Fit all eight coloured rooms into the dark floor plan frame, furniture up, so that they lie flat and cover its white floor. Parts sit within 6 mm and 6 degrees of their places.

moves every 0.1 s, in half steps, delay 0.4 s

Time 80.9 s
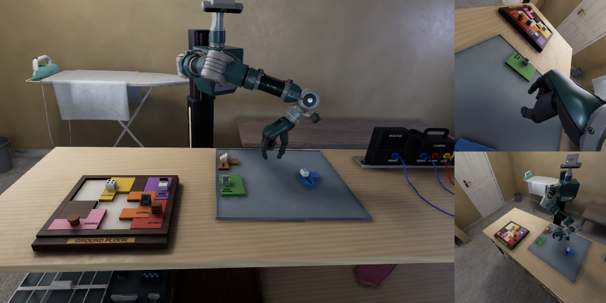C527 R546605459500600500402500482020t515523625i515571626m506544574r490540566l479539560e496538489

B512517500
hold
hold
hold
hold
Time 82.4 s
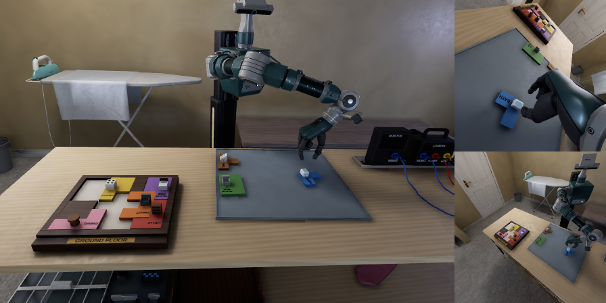C527 R575605460501600500402501482020t515523625i515571626m506544574r490540566l479539560e524537490

R498532506
R498534506
R500532504t500503500i500497500
R500526504t500505500i500494500
R500518504t500505500
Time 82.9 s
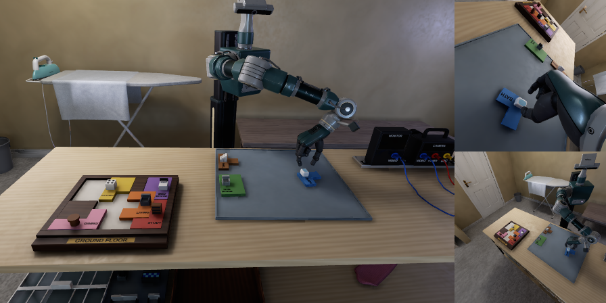C527 R574612461500600500402500481020t515523625i515571626m506544574r490540566l479539560e524541489

R499510502t500505500i500494500
R499504502t500505500i500494500
Rt500505500i500494500
Rt500502499i500496499
Rt501509497i502490497m500500498r500500499l500500498
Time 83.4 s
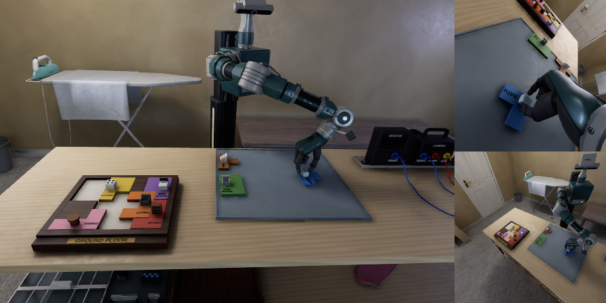C527 R574619461500600500402500481013t515527625i515567626m506544574r490540566l479539560e525546489

Rt501515495i502485494m500500497r500500497
Rt502518494i503483494m500500497l501500497
Rt502518494m500500497r500500497
Rm500500497r500500497l501501497
Rt501517495m500500497
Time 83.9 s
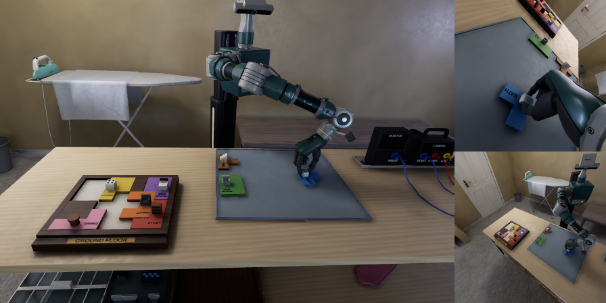C527 R574620461500600500402500481008t515529624i516562626m507544573r490540565l479539559e525546489

Ri502483494m500500497r500500497l500500498
Rm500500497r500501497l500500498
hold
Ri503483494m500500497r500501498l500501498
hold
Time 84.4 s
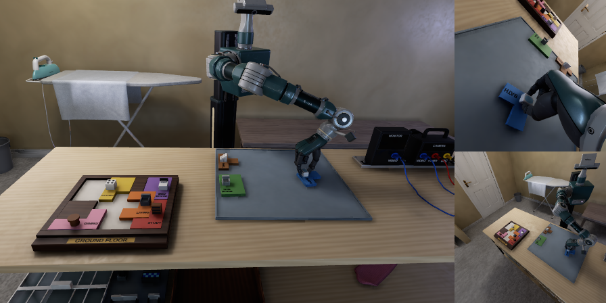C527 R574620461500600500402500481007t515530624i516562625m507544568r490540560l479540555e525546489

hold
R499484504m500501498r500501499l500501499
R499466502
R496444499500498500500e496464500
R488430491500494500500r500501499
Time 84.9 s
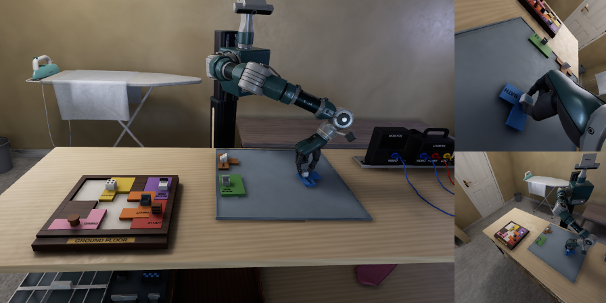C527 R574620461500600500402500481008t515530624i516562625m507544564r490541557l478541552e525546489

R473424470498482499500
R454430451498470499500
R443450436498462499500
R440470433499458497500
R438488432497458497500e424482486
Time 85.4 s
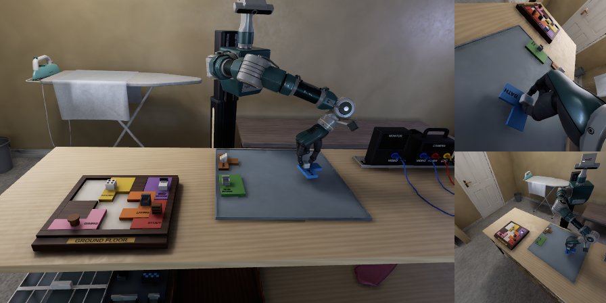C527 R573609460501600500402501479008t515530624i516562625m507545562r490542556l478542551e523540489

R439494434497458497500e423484490
R439496434497458497500
R440496433499458497500
R438498432499458497500
R438498432499458497500
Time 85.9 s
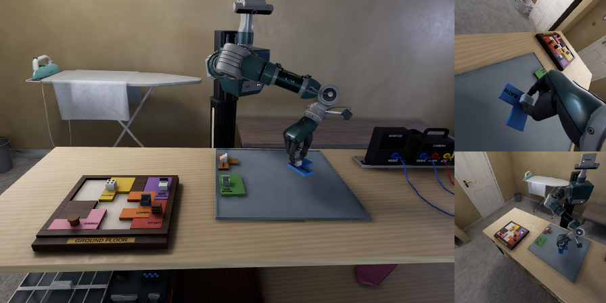C527 R558600443503600499415502448008t515530624i516562625m507545562r490542556l478542551e505531485

R440498433498458495500e429508501
R440496433498460495500e432510504
R440496433500460496500e438512506
R438498432499458497500e445518505
R439498430499458497500e450520507
